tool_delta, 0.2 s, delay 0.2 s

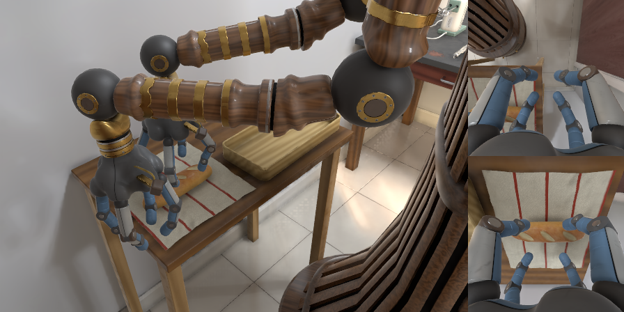R -158 596 750, 0 100 0, -100 0 3, 93, tips 0 -56 179, 57 0 179, 0 57 179, -56 0 179. L -193 572 523, 12 98 -13, -4 -12 -99, 52, tips 0 36 179, 36 0 179, 0 -36 179, -36 0 179. Base. Camera 679, -2 61 79, 100 4 0

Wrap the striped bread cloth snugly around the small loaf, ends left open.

R508454505503504500464t500517500i481500500m500481500r520500500 L515482513500500500499t500500499i500500500m500500500r500500500 B500500500
